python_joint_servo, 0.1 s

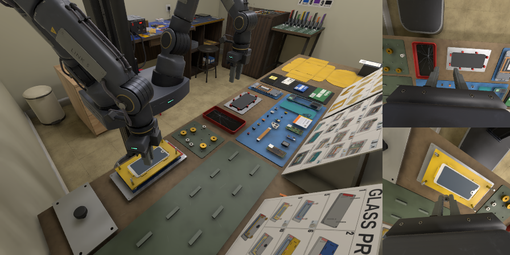R joints 5 30 6 114 -35 42 -7, 413 -217 99, 0 0 -100, -58 82 0, 14. L joints 1 8 -10 120 -24 50 3, 349 301 172, 0 0 -100, 1 100 0, 35. Torso joints 511. Base. Camera 755 -377 533, -54 54 -65, 70 72 1
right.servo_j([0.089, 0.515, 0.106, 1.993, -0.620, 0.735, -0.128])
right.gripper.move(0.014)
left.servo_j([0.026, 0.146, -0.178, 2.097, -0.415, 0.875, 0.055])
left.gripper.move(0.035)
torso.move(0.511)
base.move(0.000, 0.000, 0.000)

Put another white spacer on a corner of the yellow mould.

right.servo_j([0.202, 0.491, 0.095, 1.964, -0.607, 0.737, -0.272])
right.gripper.move(0.009)
left.servo_j([0.025, 0.146, -0.177, 2.097, -0.416, 0.875, 0.056])
